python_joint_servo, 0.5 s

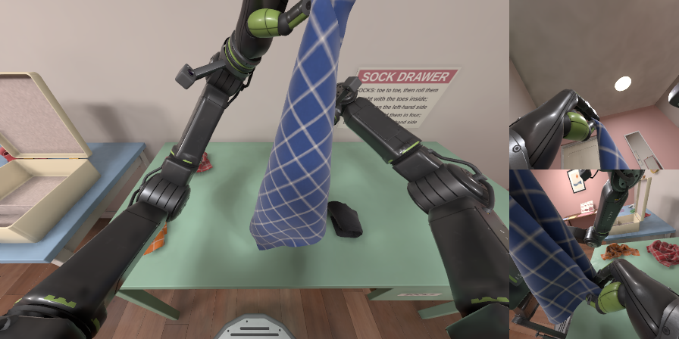R joints 81 31 -62 71 136 -103 -12, 414 -105 456, -76 8 -64, 11 99 0, 5, tips 16 36 124, 21 56 126, 4 56 126, -12 53 122, -28 57 109. L joints 72 -2 -29 79 158 -58 -50, 356 -75 753, -66 -75 3, -1 -2 -100, 0, tips 10 -49 120, 17 -55 125, 4 -56 126, -12 -49 122, -27 -51 109. Torso joints 396. Base. Head 0 42. Camera 108 -1 733, 74 0 -67, 0 -100 0
right.servo_j([1.415, 0.548, -1.082, 1.238, 2.370, -1.800, -0.211])
right.gripper.move(0.005)
right.move_thumb(0.016, 0.036, 0.124)
right.move_index(0.021, 0.056, 0.126)
right.move_middle(0.004, 0.056, 0.126)
right.move_ring(-0.012, 0.053, 0.122)
right.move_little(-0.028, 0.057, 0.109)
left.servo_j([1.249, -0.026, -0.511, 1.387, 2.756, -1.011, -0.877])
left.gripper.move(0.000)
left.move_thumb(0.010, -0.049, 0.120)
left.move_index(0.017, -0.055, 0.125)
left.move_middle(0.004, -0.056, 0.126)
left.move_ring(-0.012, -0.049, 0.122)
left.move_little(-0.027, -0.051, 0.109)
torso.move(0.396)
base.move(0.000, 0.000, 0.000)
head.move(0.000, 0.733)

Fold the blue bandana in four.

right.servo_j([1.414, 0.549, -1.082, 1.238, 2.370, -1.800, -0.211])
right.gripper.move(0.000)
right.move_thumb(0.015, 0.044, 0.125)
right.move_index(0.021, 0.047, 0.125)
right.move_middle(0.004, 0.046, 0.125)
right.move_ring(-0.012, 0.047, 0.121)
right.move_little(-0.028, 0.050, 0.109)
left.move_thumb(0.018, -0.071, 0.108)
left.move_index(0.019, -0.037, 0.117)
left.move_middle(0.005, -0.046, 0.121)
head.move(0.003, 0.733)
